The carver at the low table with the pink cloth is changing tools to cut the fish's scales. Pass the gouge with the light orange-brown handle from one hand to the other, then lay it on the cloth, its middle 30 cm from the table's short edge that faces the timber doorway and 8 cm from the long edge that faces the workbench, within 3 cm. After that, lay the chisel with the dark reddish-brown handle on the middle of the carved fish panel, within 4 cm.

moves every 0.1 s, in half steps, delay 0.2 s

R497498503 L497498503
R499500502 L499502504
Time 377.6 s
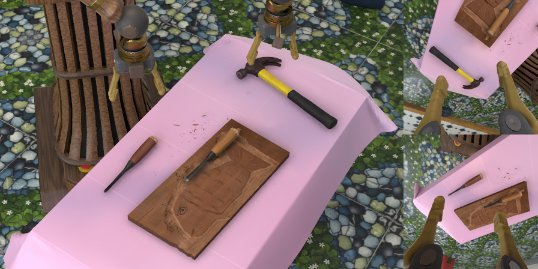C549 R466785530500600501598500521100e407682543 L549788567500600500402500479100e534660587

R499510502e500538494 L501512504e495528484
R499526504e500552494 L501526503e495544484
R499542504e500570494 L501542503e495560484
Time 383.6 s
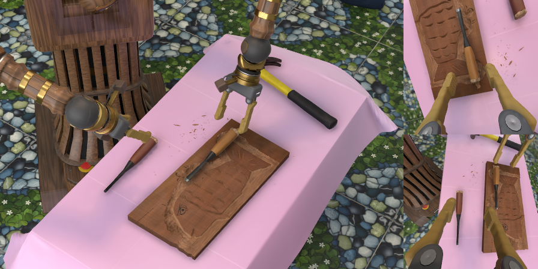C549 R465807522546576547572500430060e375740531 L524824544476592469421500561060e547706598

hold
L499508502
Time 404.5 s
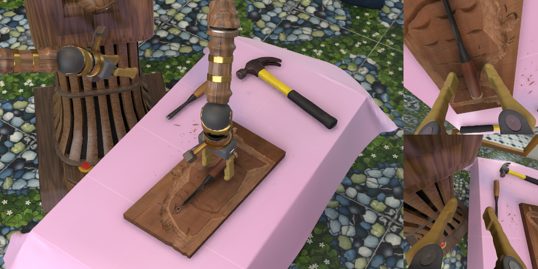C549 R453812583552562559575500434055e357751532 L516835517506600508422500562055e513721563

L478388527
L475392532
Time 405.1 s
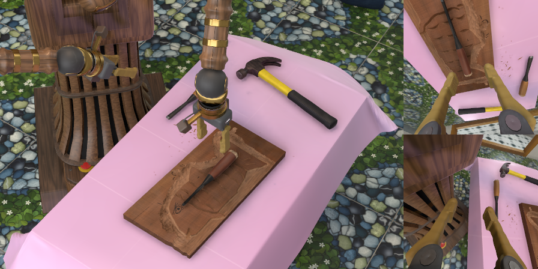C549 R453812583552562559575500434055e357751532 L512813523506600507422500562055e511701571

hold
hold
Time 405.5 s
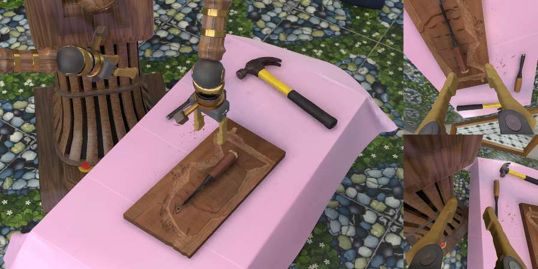C549 R453812583552562559575500434055e357751532 L511812524506600508421500562055e511698573

hold
hold
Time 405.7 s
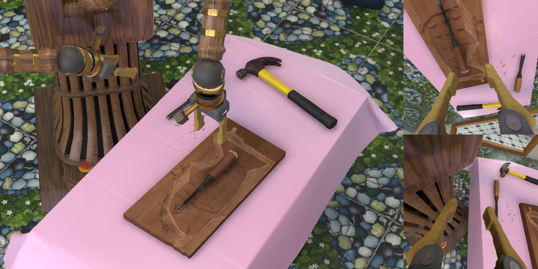C549 R453812583552562559575500434055e357751532 L511812524506600508421500562055e511698573

hold
hold
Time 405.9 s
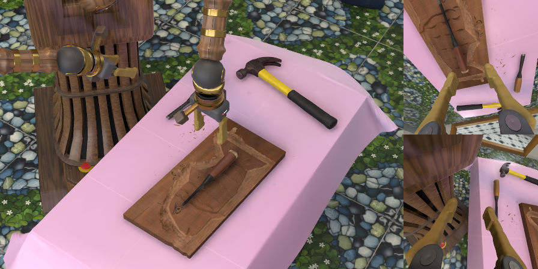C549 R453812583552562559575500434055e357751532 L511812524506600508421500562055e511698573

hold
hold
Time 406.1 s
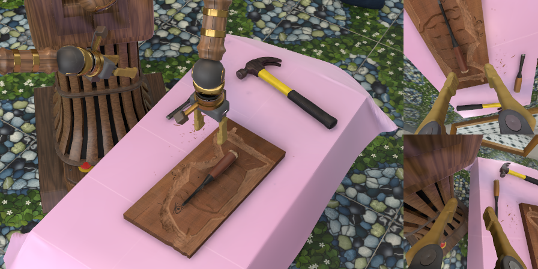C549 R453812583552562559575500434055e357751532 L511812524506600508421500562055e511699573

done
